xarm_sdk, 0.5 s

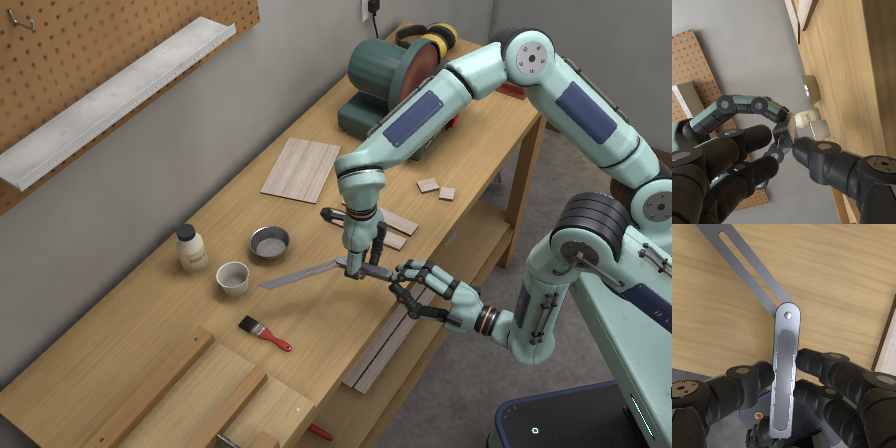R 633 -274 100, -2 -3 -100, -55 -83 4, 15, tips 0 -20 175, 15 18 177, -15 18 177. L 566 -220 88, 77 -64 4, 19 17 -97, 15, tips 0 19 176, 15 -20 178, -15 -16 177. Camera 804 593 1227, -9 -66 -75, -98 18 -4
right.set_servo_cartesian([633.4, -274.3, 100.3, 177.9, 0.0, -33.4])
right.set_gripper_position(86)
right.move_thumb(0.0, -19.5, 175.3)
right.move_index(15.2, 18.3, 177.4)
right.move_middle(-15.2, 18.3, 177.4)
left.set_servo_cartesian([566.3, -220.4, 87.9, -87.8, 14.3, -129.3])
left.set_gripper_position(82)
left.move_thumb(0.0, 19.1, 176.1)
left.move_index(15.2, -20.0, 177.9)
left.move_middle(-15.2, -16.1, 177.2)

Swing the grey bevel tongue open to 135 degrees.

right.set_servo_cartesian([633.3, -274.1, 101.1, 178.0, 0.0, -33.4])
right.set_gripper_position(3)
right.move_thumb(0.0, 2.6, 165.1)
right.move_index(15.2, -1.5, 168.5)
right.move_middle(-15.2, -0.6, 169.6)
left.set_servo_cartesian([558.2, -215.6, 88.6, -87.8, 14.3, -129.3])
left.set_gripper_position(95)
left.move_thumb(0.0, 19.8, 176.1)
left.move_index(15.2, -19.7, 177.8)
left.move_middle(-15.2, -19.2, 177.5)
